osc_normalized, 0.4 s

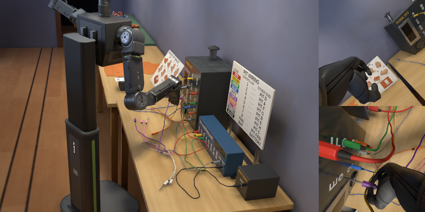R 421 -231 164, 80 51 -33, -29 -15 -94, 2, tips 13 28 91, 15 47 93, 5 38 52, -9 36 47, -19 35 42. L 401 299 353, 29 -17 -94, -82 47 -34, 13, tips 14 -22 90, 14 -58 92, 5 -37 62, -8 -34 55, -18 -33 50. Base. Camera -1005 -1518 994, 64 65 -42, 73 -68 5

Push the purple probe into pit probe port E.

[0.016, -0.011, -0.002, 0.000, 0.000, 0.000, 1.00, 0.000, 0.000, 0.000, 0.000, 0.000, 0.000, 0.000, 0.000, 0.000, 0.000, 0.000, 0.000, 0.000, 0.000, 0.000, 0.000, 0.000, 0.000, 0.000, 0.000, 0.000, 0.67, 0.000, 0.000, 0.000, 0.000, 0.000, 0.000, 0.000, 0.000, 0.000, 0.000, 0.000, 0.000, 0.000, 0.000, 0.000, 0.000, 0.000, 0.000]
